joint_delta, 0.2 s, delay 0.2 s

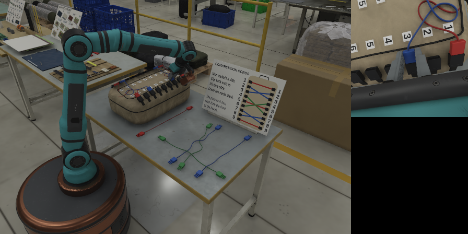R joints 0 7 99 29 87 62, 675 112 183, -20 48 -86, 92 39 1, 22. Camera 106 -1217 884, 34 75 -56, 91 -41 0

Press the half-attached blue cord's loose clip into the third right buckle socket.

R500500501493496500512
